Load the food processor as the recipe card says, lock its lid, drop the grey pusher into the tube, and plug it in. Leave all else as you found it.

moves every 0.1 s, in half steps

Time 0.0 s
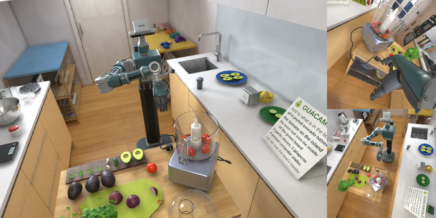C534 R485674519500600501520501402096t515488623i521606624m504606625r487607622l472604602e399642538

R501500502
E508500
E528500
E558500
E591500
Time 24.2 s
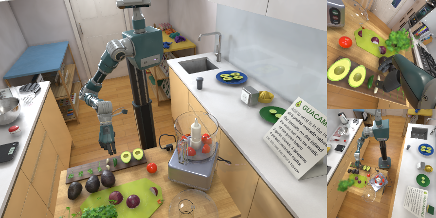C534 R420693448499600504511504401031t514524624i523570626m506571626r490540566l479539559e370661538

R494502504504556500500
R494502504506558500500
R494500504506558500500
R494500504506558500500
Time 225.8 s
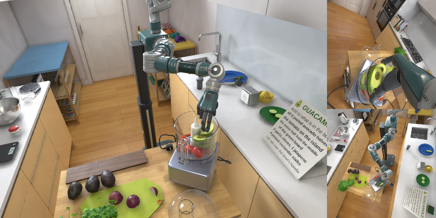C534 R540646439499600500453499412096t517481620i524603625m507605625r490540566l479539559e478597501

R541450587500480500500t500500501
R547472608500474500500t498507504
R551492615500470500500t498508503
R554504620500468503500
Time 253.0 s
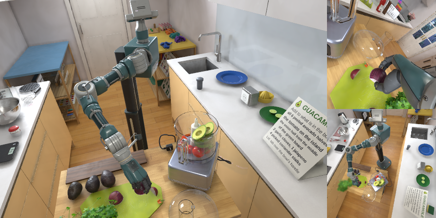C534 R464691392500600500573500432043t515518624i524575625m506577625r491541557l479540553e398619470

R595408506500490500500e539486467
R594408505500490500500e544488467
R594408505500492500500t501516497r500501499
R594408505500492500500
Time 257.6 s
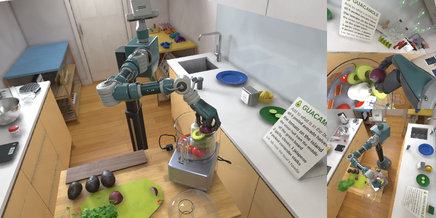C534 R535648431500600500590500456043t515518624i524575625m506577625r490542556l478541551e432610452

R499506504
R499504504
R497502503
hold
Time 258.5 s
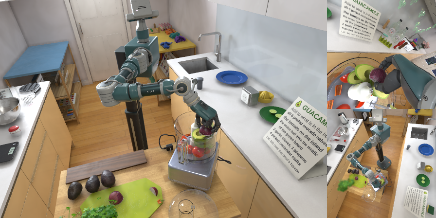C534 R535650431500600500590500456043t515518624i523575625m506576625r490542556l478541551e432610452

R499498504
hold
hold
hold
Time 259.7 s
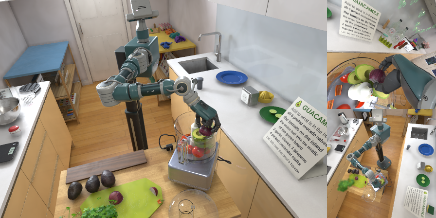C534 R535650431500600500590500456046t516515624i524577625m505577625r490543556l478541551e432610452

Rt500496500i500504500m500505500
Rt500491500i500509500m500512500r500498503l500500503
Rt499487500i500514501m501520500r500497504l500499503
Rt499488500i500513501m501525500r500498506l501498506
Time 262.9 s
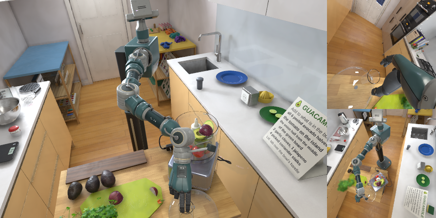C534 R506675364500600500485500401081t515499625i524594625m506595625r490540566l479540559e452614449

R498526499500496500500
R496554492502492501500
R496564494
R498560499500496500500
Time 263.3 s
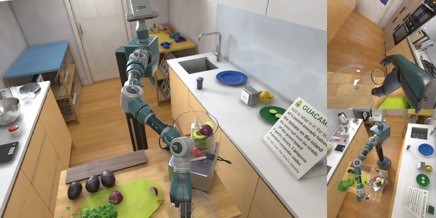C534 R506686362500600501489501401081t515499625i524594625m506595625r490540566l479540559e455617449

R496552505
R496542505
R496524505
R498508506
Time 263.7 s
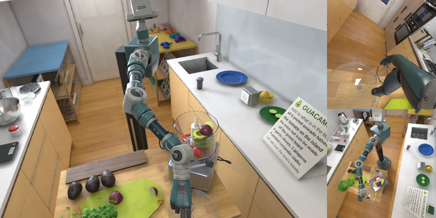C534 R506694362500600500490500401081t515499625i524594625m506595625r490540566l479540559e458620450

hold
hold
R498498506
hold
hold
hold
R498496506
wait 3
Rt500505500i500495500m500494500
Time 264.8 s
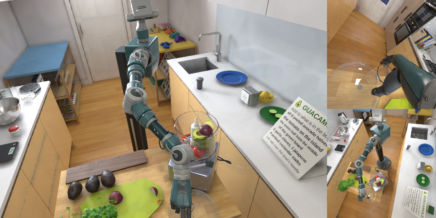C534 R506694362500600500490500401081t515499625i524594625m506595625r490540566l479540559e458620450

Rt500511500i500489500m500489500
Rt500511500i500488500m500488500
Rt500511500i500488500m500488500
Rt500510500i500489500m500489500
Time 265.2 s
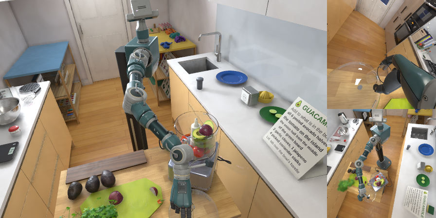C534 R506694362500600500490500401055t515511625i524581625m506581625r490540566l479540559e458620450

Rt500509500i500501500m500499500
R498496506t501514498i499495499m500495498r500500499l500500499
Rt502530494i499486498m500487496r500500497l500500497
Rt503540488i498477495m499478493
Rr500500497l500500498
Rt504542487i497475495m499476493r500500497l501500498
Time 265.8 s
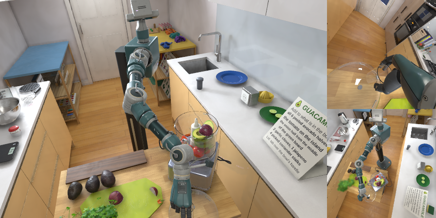C534 R506694362500600500490500400049t514515624i524579625m506579625r490540563l479540556e458620450

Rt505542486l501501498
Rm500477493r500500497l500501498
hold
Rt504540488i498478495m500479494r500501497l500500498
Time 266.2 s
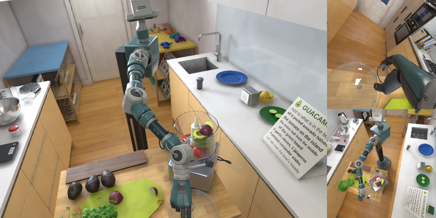C534 R506694362500600500490500400049t515514625i523578626m506578625r490540559l479541554e458620450

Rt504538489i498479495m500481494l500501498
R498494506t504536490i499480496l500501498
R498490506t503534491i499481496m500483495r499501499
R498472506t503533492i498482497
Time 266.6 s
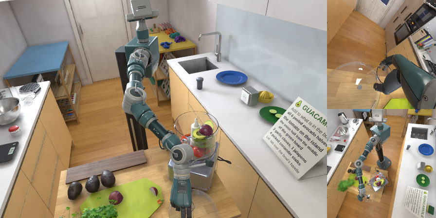C534 R506693362500600500490500400049t515514625i524578626m506578625r490541557l478542552e458620450

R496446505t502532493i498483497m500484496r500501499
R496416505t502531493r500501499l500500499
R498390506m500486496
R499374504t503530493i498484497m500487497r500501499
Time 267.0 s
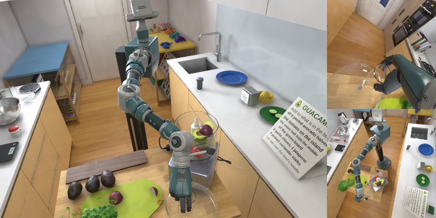C534 R506674362500600500490500400049t515514625i524578626m506576625r490542556l478542551e453615449

R499368504t503531493i498483497
R499366504500500500500t503534491i497482496m500485495
R499366504t503535491i497481496
R499366504500502500500
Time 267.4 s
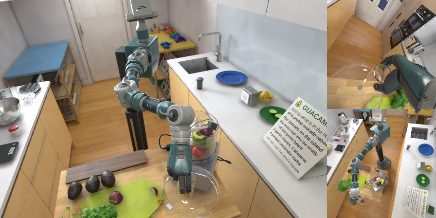C534 R506646362500600500490500400048t515514625i524578626m506576625r490543556l478542551e452610449

R498368506t503537490i498480496m500484496e541462504
R499368508500500500500e544452507
R499366515500498500500
R506378538500490500500
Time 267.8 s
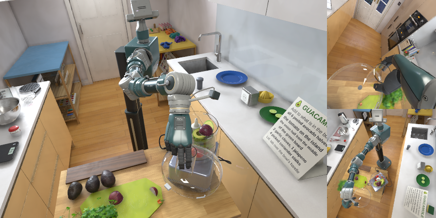C534 R506619364500600501491501400048t515514625i524578626m506576625r490543556l478542551e460601450

R517402572498480499500
R525434598499472497500t503535491m499485496
R529466616501468496500
R534488626503464497500
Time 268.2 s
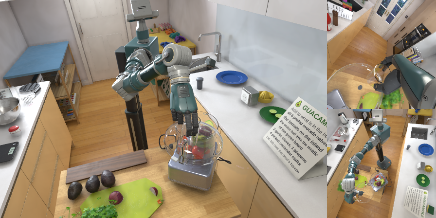C534 R512607384502600499512499401048t515514625i524578626m505576625r490543556l478542551e452602450

R537498630503462499500
R537500631503462497500
R537500631503462497500
R535500625503464497500
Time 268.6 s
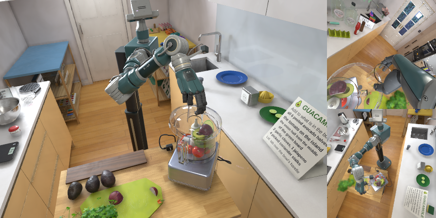C534 R520607411503600500539499408048t515514625i524578626m505576625r490543556l478542551e444606450

R532500615505466498500
R523508591504474499500
R514520558503484499500
R507522528503492499500
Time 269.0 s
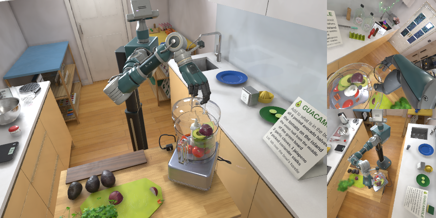C534 R525610427503600501553499415048t515514625i524578626m505576625r490543556l478542551e442607450

R502514511
R500504506
R500500506503500499500
R498498506
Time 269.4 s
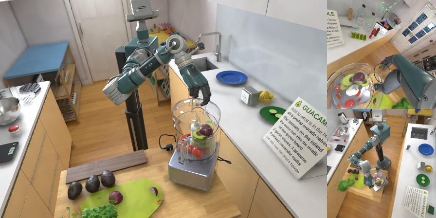C534 R525611428504600502554500416048t515514625i524578626m505576625r490543556l478542551e441607450

hold
hold
R499496504
hold
hold
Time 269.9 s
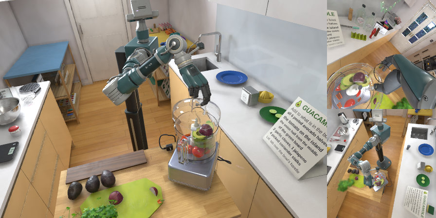C534 R525611428504600503554500416048t515514625i524578626m505576625r490543556l478542551e441607450

R499498504
hold
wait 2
R497520503
R497544503
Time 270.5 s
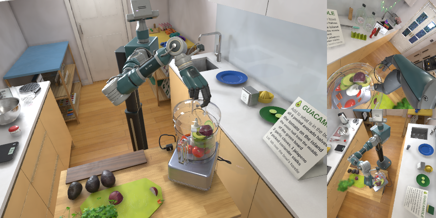C534 R525613428504600502553500416048t515514625i524578626m505576625r490543556l478542551e440608450

R497550503
R499540504
R499522504
hold
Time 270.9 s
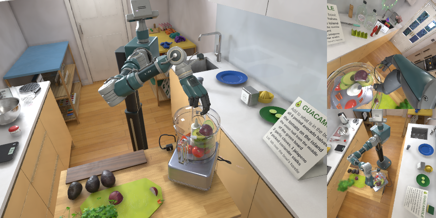C534 R525622427504600503553500415048t515514625i524578626m505576625r490543556l478542551e436609451

hold
hold
hold
R499500504
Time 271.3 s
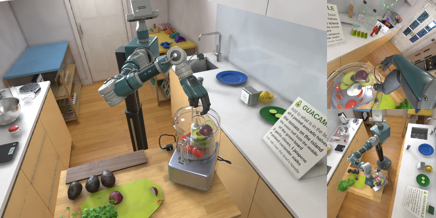C534 R525622428504600503553500415048t515514625i524578626m505576625r490543556l478542551e436609451

R499504504
R497508503
R497508501t502535491m501486496
R499508502
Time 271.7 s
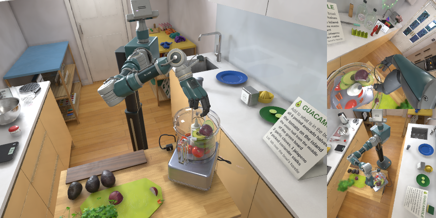C534 R525624427504600503553500415048t515514625i524578626m506576625r490543556l478542551e435610451

R499510504
R499510504
R497508503
R497508503
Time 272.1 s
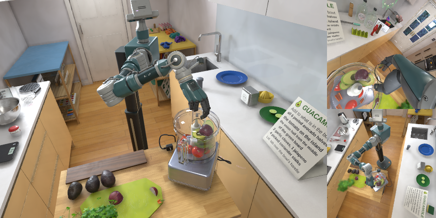C534 R525626427504600503553500415048t514514624i524578626m506577625r490543556l478542551e434610451

R499508504
hold
R499496504
R501492509t506533492
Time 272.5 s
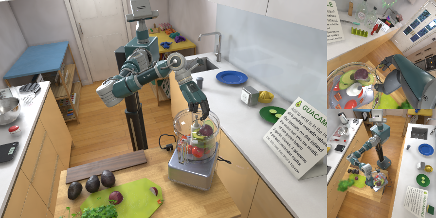C534 R525627426504600503553501415048t513514624i524578626m506577625r490543556l478542551e433610452

hold
hold
hold
hold
R499496510498504499500
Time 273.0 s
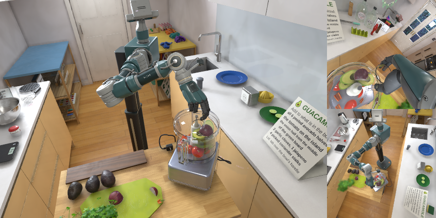C534 R525627427504600503553501415048t513514624i524578626m506577626r490543556l478542551e434610452

R495496509498512499500t507533492i497480496
R488496509498520499500
R484496509501524498500t509534491m500483495
R483496511501528498500
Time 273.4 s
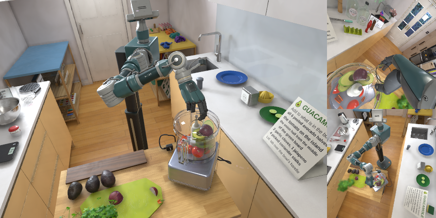C534 R523627427505600502540500408048t512515624i524579626m507578626r490543556l478542551e434610452

R483496511500528500500t510534491i497478495m500482495
R483496511500528500500
R483496513500528500500
R483496513500528500500t511534490i496477494m499480494
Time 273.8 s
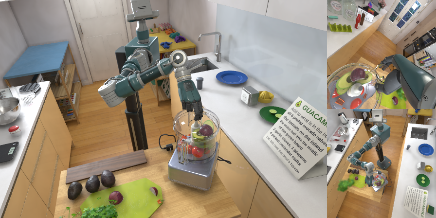C534 R520627428505600501522500402048t512516624i525580626m507579626r490543556l478542551e435610451

R485496514500526500500
R485496514500522500500
R487496512500520500500t512534491i496475495
R489496513500518500500t512535490i496475494m498479493
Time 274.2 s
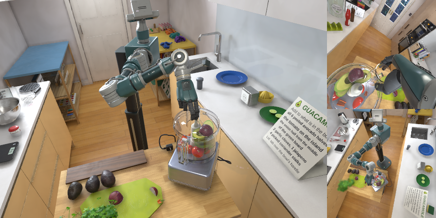C534 R518627428506600500508500400048t513516624i525580626m507579626r490543556l478542551e436609451

R489496513500516500500
R492496512500514500500t512534490
R490496511499514502500m499479494
hold
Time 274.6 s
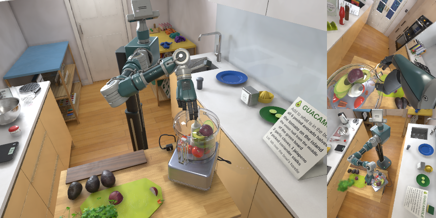C534 R518628429505600500502499400048t512517624i526581625m508580626r490543556l478542551e438609451

Rt514533490i495474494m498478493
hold
Rt515533490
R496496505500500500500
hold
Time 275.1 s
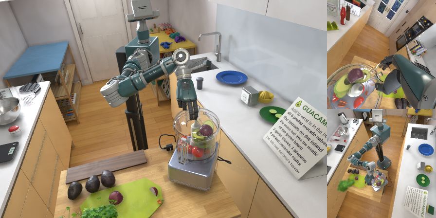C534 R518627429505600500505500400048t513517624i525580625m507580626r490543556l478542551e437609451

Rt516533490
hold
R499496504500500500500
hold
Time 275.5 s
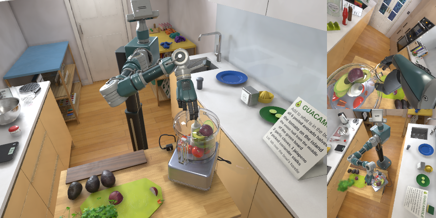C534 R518627428505600500507500400048t514516624i525580625m507579626r490543556l478542551e437609451

Rt516534490m499479494
hold
R499496504500500500500
hold
